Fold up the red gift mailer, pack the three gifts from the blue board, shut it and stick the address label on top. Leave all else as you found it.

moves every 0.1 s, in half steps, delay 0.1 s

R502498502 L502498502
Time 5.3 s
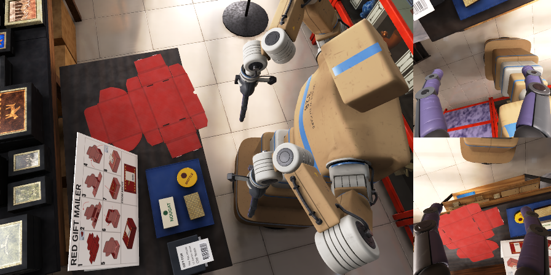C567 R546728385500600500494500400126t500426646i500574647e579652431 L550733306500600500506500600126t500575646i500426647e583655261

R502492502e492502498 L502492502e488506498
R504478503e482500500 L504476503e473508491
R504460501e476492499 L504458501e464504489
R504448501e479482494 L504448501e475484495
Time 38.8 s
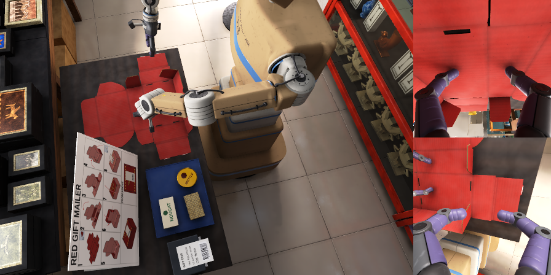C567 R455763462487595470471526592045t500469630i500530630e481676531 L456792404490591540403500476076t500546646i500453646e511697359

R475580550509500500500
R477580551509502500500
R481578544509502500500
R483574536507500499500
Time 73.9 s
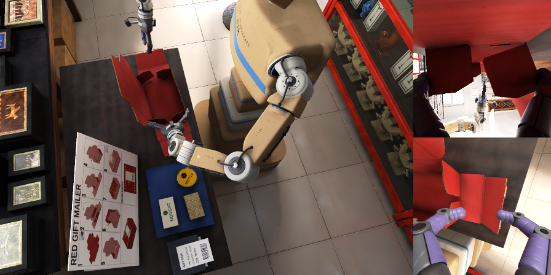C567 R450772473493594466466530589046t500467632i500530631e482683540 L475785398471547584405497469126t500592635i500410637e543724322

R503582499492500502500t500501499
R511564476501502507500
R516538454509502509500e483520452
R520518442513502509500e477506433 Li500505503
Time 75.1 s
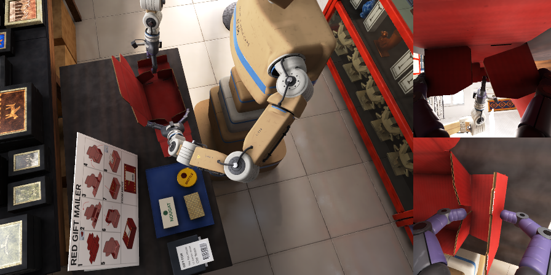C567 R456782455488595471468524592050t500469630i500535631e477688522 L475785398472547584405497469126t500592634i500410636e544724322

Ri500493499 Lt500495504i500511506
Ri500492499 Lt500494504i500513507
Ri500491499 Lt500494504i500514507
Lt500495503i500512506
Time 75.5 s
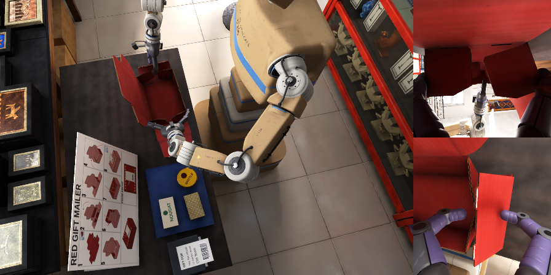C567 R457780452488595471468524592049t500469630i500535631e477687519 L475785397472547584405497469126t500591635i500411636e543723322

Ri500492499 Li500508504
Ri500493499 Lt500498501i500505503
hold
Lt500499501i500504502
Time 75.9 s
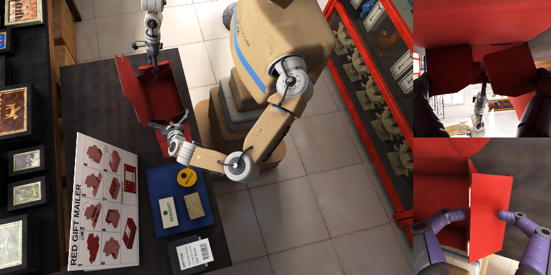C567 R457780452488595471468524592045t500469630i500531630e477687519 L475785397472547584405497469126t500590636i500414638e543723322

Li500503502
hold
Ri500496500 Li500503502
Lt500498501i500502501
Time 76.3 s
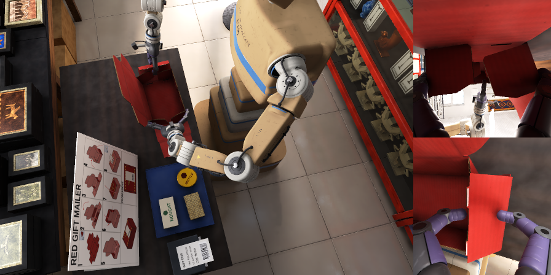C567 R457780452488595471468524592044t500469630i500530630e477687519 L475785397472547584405497469126t500591635i500412637e543723322

Ri500497500
R506492497 Lt500495503i500507504
R508480493 Lt500491505i500515507
R510472485500502500500i500498500 Lt500487507i500522510
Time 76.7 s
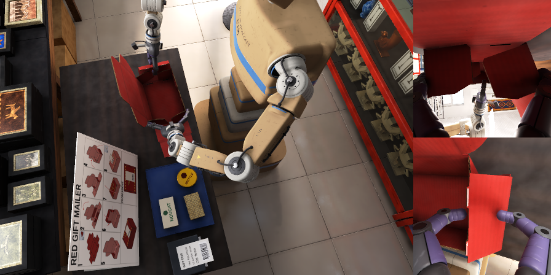C567 R457779451488595471468524592044t500469630i500530630e477687519 L475785397471547584405497469126t500592635i500411636e543724322

R510472478502502501500 Lt500488506i500521509
R512478470505500503500 Lt500490505i500518508
R513484464508500502500 Lt500491504i500516506
R514488458510502503500i500499500 Lt500492504i500515506
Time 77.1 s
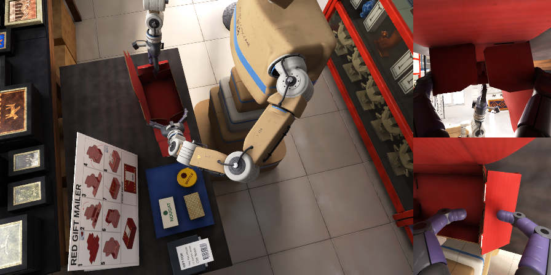C567 R459774447487595473468522592044t500469630i500529630e477684515 L475785398471547584405496470126t500584639i500420641e544723322

R515494456512502504500 Lt500488506i500519507
R508492481499500502500 Lt500482509i500526510
R495484527481498497500i500501500 Lt500482508i500526509
R486480560469498495500i500502500 Lt500482508i500527509
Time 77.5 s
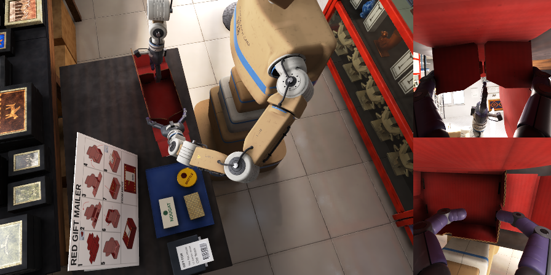C567 R461773440485596478468516593043t500469630i500529630e477682504 L475784398471546584405496470126t500580642i500423643e543723322

R482482567464496494500
R483486561463496493500 Li500528508
R483488561463496493500
R484490564462496495500
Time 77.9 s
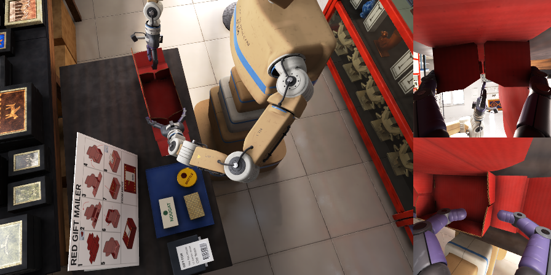C567 R457769451490589456467539586045t500469630i500530630e479686531 L475784398471547584405496469126t500580643i500423644e544723322

R483492568462496495500
R482496572463498496500
R479502573463498496500
R477518581465498497500
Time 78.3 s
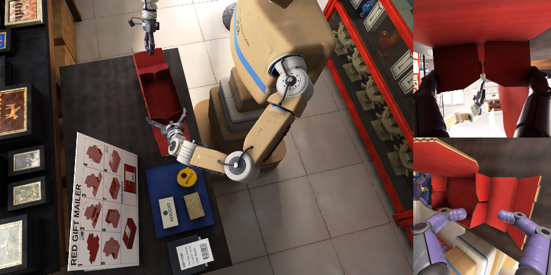C567 R454768464494575434467561572045t500469630i500531630e489693553 L475784398471547583405496469126t500580643i500423644e544723322

R476536587470500500500 Lt500483506i500529508
R482536567480500503500
R493520535
hold
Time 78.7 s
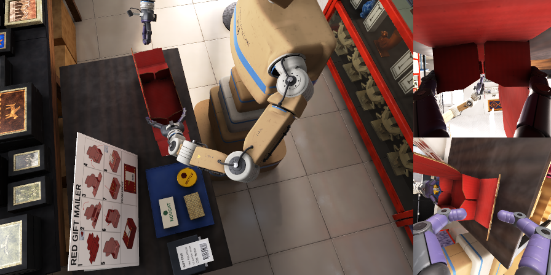C567 R449773480495560420467575558045t500469630i500531630e496701562 L475784398471547583405496469126t500580643i500423644e544723322

hold
hold
hold
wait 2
R503496499
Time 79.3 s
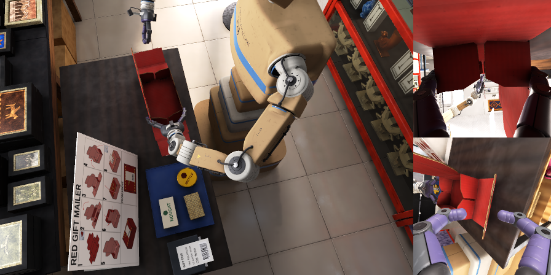C567 R449774481494559420467575557045t500469630i500531630e497701562 L475784398471547583405496469126t500580643i500423644e543723322

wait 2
R499498502503500499500
R492508519515502501500t500496506i500509512
R483520536529504505500t500492511e488474489 Lt500484506i500530508
R478526545536506508500t500492511i500508510
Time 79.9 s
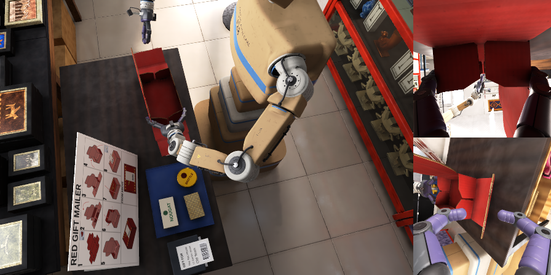C567 R448775482494562422467572560048t500468631i500533633e496700562 L475784398471547584405496469126t500580643i500423644e543723322

R478528545541506508500t500495506i500503503
R485530535541506508500t500496503
R490532522540506510500t500499500
R500534509540506510500
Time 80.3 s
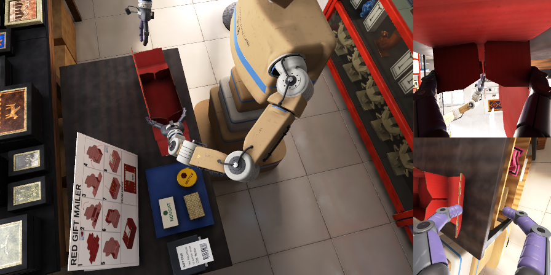C567 R443782491487580442466552578064t500460642i500541642e493695559 L475784398471547584405496469126t500580643i500423644e543723322

R504530497535506510500t500500499
R508518481518502505500
R513504468496498498500
R511494467479496493500
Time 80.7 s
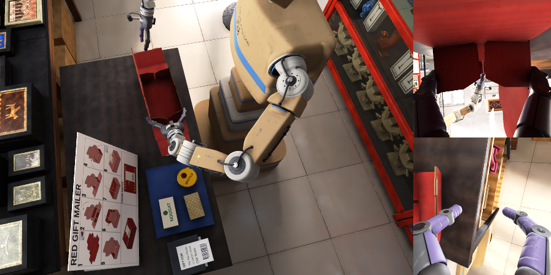C567 R443788492481590461466532589065t500459642i500541642e489695553 L475784398471547584405496469126t500580643i500423644e543723322

R508488473472496494500
R508486477469496495500
R508486477467496494500
R508486473465496493500
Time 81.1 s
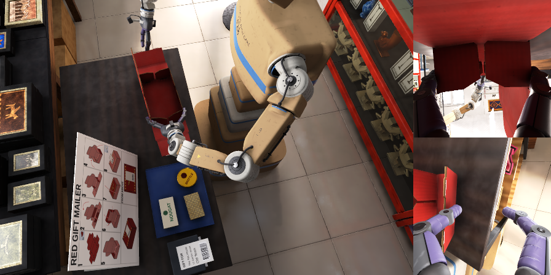C567 R445787485486583446466547581065t500459642i500541642e491698555 L475784398471547584405496469126t500581642i500423644e543723322

R509484466463496493500t500499500 Lt500485506i500531508
R511484463461494492500
R511482463461494492500
R515478456463496493500
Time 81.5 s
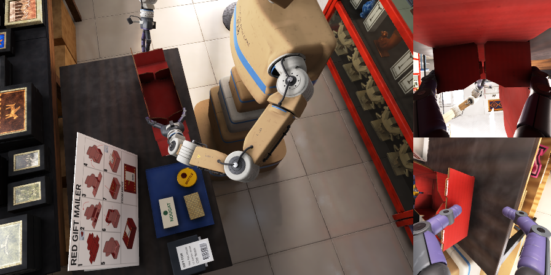C567 R447784478492567426467568565065t500459642i500541642e492703556 L475784398471547584405496469126t500581642i500423644e543723322

R518474446462496495500
R519476440468498496500
R520482438476498498500t500498501
R520484438487500502500
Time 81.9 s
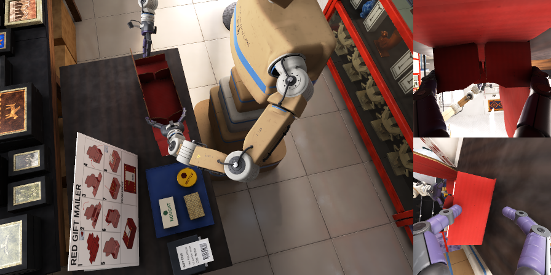C567 R450779468497546411468584545065t500459642i500541642e493711555 L475784398471547584405496469126t500582642i500423644e543723322

R518488446497502505500
R516492461t500501500
Ri500497502
Ri500497503
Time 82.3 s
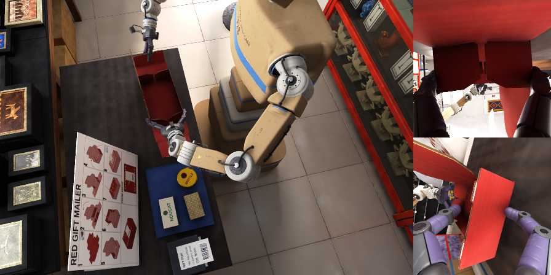C567 R451776459494543410466584542069t500457643i500543640e493712553 L475784397471547583405496469126t500582642i500424645e544723321

Ri500498504
R513502484t500495504i500503509
R513490489490496497500t500493504i500508510
R514478491484494496500i500510510
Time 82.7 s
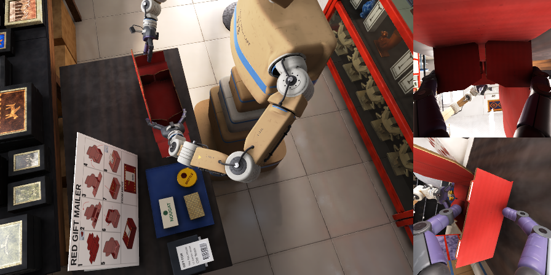C567 R451776459494543410466584543066t500457643i500540641e492712553 L475784397471547583405496469126t500582642i500424645e544723321

R516474488480496496500i500510506
R515474481479496498500i500506503
R516476475479496498500
R515480472479496498500i500500501
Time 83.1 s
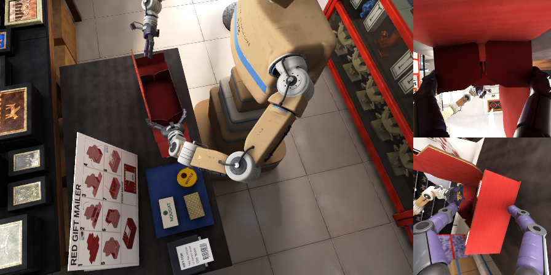C567 R453770459495535407466587535084t500451646i500552649e494712556 L475784397471547583405496469126t500582642i500424645e544723321

R518486467485498499500i500501500
R517494464491500500500i500504499
R518500462497502501500i500506498
R517506464504504502500i500509498e488502484
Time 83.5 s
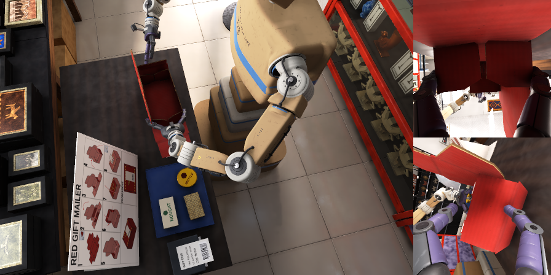C567 R455766453495527404464590527076t500451646i500544649e494715555 L475784397471547583405496469126t500582642i500424645e544723321

R517510468512504504500
R515514472513504505500i500514499
R511512483510502503500i500517499
Ri500520499
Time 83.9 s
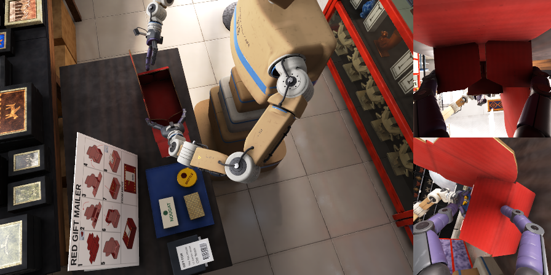C567 R457766447490532406462586533071t500451646i500539647e492713553 L475784397471547583405496469126t500582642i500424645e544723321

R508512493502498496500i500521499
Ri500522499
Ri500524499
R507510495t500506498i500512500
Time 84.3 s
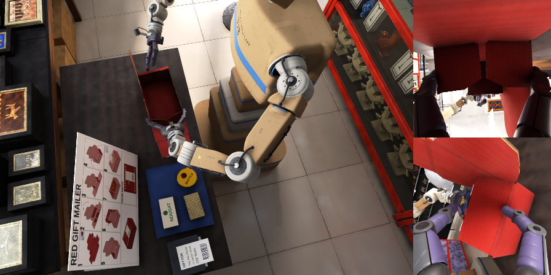C567 R457766446490534406461585535072t500451646i500540646e492713553 L475784397471547583405496469126t500582642i500424645e544723321

R508498498494498494500t500511492i500505500
R508488502488496493500t500512487i500504500
R503492504482496495500t500512487i500501500
R492502502481496497500t500507498i500492499
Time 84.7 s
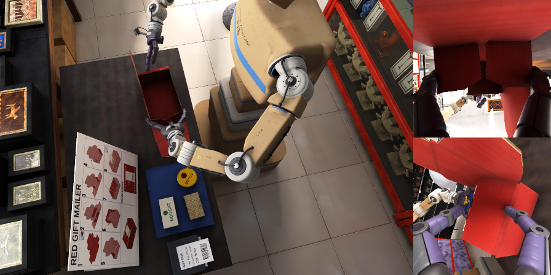C567 R457765447491529405462587530066t500463637i500546645e493713553 L475784397471547583405496469126t500582642i500424645e544723321

R483514493488500501500t500499508i500488499
R479520484496502503500t500496509i500488498
R480524478506504506500i500492498
R480524478516508509500t500500501
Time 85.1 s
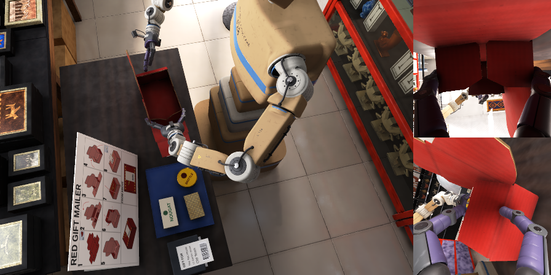C567 R453768446491524403462589526053t500464642i500534642e492718550 L475784397470547583405497468126t500584641i500426646e544724321

R490526476524510511500t500501498i500500499
R499528477528510511500t500502497
R509528480531510510500i500507502 Li500526507
R514528483529508509500t500500497i500510495
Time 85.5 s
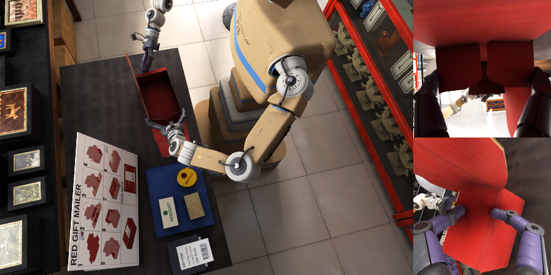C567 R450772443482539410458580543038t500465640i500520635e490716548 L475784397469547583406497467126t500584641i500426646e544724321

R517524486520504504500t500503492i500514495
Rt500503491i500518497
Rt500502490i500518501
Rt500500495i500515503
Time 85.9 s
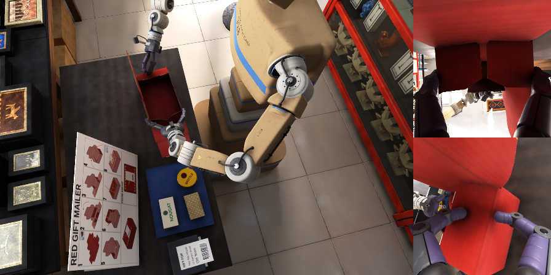C567 R451775441477548415457573553041t500468632i500526625e488714546 L475784397470547583405497468126t500584641i500426646e544724321

R500502500502500501500t500500499i500511503
R499498502512502504500t500501502i500496502
R499496502524504506500t500501502i500493502
R501502498531508510500 Lt500481508i500526506
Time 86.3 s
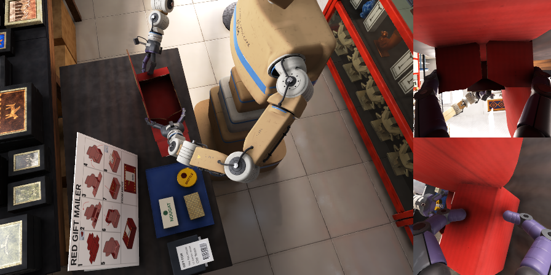C567 R452776441476552418456570557052t500468629i500537630e488713545 L475784398471547583405497469126t500584641i500426646e544724322

R502510496534510514500t500500501
R501514494535512515500i500498500
R499514493535514515500
R500514491535514515500t500500501
